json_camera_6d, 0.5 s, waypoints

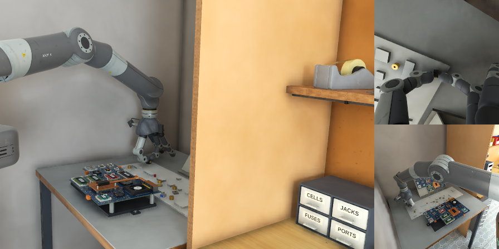R -151 142 1505, -3 98 18, 56 -13 82, 11, tips 0 -18 158, 30 123 159, 0 16 160, -30 119 162. Base. Camera 437, 4 -98 -18
{"arm": {"position": [-0.151, 0.142, 1.505], "rotation": [-0.831, -0.129, 0.542, 0.556, -0.133, 0.820], "gripper": 0.011, "thumb": [0.000, -0.018, 0.158], "index": [0.030, 0.123, 0.159], "middle": [0.000, 0.016, 0.160], "ring": [-0.030, 0.119, 0.162]}, "base": [0.000, 0.000, 0.000]}

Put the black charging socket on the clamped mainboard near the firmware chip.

{"arm": {"position": [-0.151, 0.143, 1.505], "rotation": [-0.831, -0.129, 0.542, 0.556, -0.134, 0.820], "gripper": 0.002, "thumb": [0.000, -0.013, 0.158], "index": [0.030, 0.125, 0.156], "middle": [0.000, 0.011, 0.160], "ring": [-0.030, 0.124, 0.157]}, "base": [0.000, 0.000, 0.000]}
